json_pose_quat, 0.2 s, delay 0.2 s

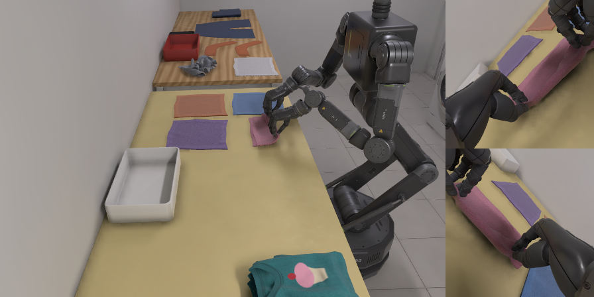R 395 -83 42, 24 1 -97, 93 27 24, 0, tips 14 39 125, 22 50 126, 8 52 126, -13 47 122, -28 49 109. L 393 89 43, 25 1 -97, -94 24 -24, 0, tips 17 -35 125, 22 -51 126, 7 -50 126, -13 -47 121, -28 -49 109. Base. Camera 615 1455 823, 0 -85 -53, -100 1 -3
{"right": {"position": [0.395, -0.083, 0.042], "rotation": [0.096, 0.601, 0.790, 0.077], "gripper": 0.000, "thumb": [0.014, 0.039, 0.125], "index": [0.022, 0.050, 0.126], "middle": [0.008, 0.052, 0.126], "ring": [-0.013, 0.047, 0.122], "little": [-0.028, 0.049, 0.109]}, "left": {"position": [0.393, 0.089, 0.043], "rotation": [0.100, -0.610, 0.783, -0.074], "gripper": 0.000, "thumb": [0.017, -0.035, 0.125], "index": [0.022, -0.051, 0.126], "middle": [0.007, -0.050, 0.126], "ring": [-0.013, -0.047, 0.121], "little": [-0.028, -0.049, 0.109]}, "base": [0.000, 0.000, 0.000]}

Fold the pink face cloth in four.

{"right": {"position": [0.395, -0.084, 0.043], "rotation": [0.071, 0.602, 0.793, 0.055], "thumb": [0.020, 0.079, 0.103], "index": [0.019, 0.028, 0.115], "middle": [0.005, 0.040, 0.120], "little": [-0.028, 0.050, 0.109]}, "left": {"position": [0.393, 0.090, 0.043], "rotation": [0.072, -0.612, 0.785, -0.055], "thumb": [0.020, -0.075, 0.105], "index": [0.018, -0.027, 0.114], "middle": [0.005, -0.038, 0.119], "ring": [-0.013, -0.048, 0.121]}}
